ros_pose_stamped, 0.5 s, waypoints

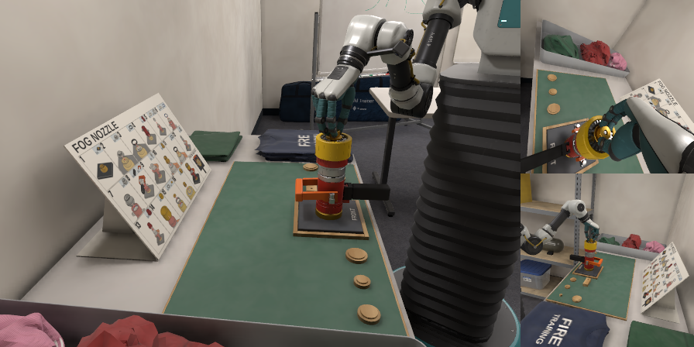R 534 -267 246, 0 1 -100, 97 -23 0, 15, tips 15 32 124, 25 61 125, 7 63 125, -10 40 59, -21 40 53. Base. Camera 1241 59 490, -72 -55 -42, -60 80 -2
pose: {position: {x: 0.5338, y: -0.2671, z: 0.2465}, orientation: {x: -0.785, y: -0.620, z: -0.004, w: 0.002}}
gripper: {position: 0.0152}
thumb: {thumb_x: 0.0147, thumb_y: 0.0316, thumb_z: 0.1239}
index: {index_x: 0.0250, index_y: 0.0606, index_z: 0.1250}
middle: {middle_x: 0.0068, middle_y: 0.0631, middle_z: 0.1248}
ring: {ring_x: -0.0096, ring_y: 0.0398, ring_z: 0.0593}
little: {little_x: -0.0212, little_y: 0.0399, little_z: 0.0533}
base: {forward: 0.0000, left: 0.0000, turn_left: 0.000}

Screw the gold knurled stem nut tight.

pose: {position: {x: 0.5347, y: -0.2697, z: 0.2454}, orientation: {x: -0.987, y: -0.161, z: 0.001, w: -0.001}}
gripper: {position: 0.0012}
thumb: {thumb_x: 0.0167, thumb_y: 0.0485, thumb_z: 0.1185}
index: {index_x: 0.0223, index_y: 0.0525, index_z: 0.1221}
middle: {middle_x: 0.0062, middle_y: 0.0556, middle_z: 0.1218}
ring: {ring_x: -0.0096, ring_y: 0.0411, ring_z: 0.0566}
little: {little_x: -0.0214, little_y: 0.0417, little_z: 0.0511}
base: {forward: 0.0001, left: 0.0000, turn_left: 0.000}
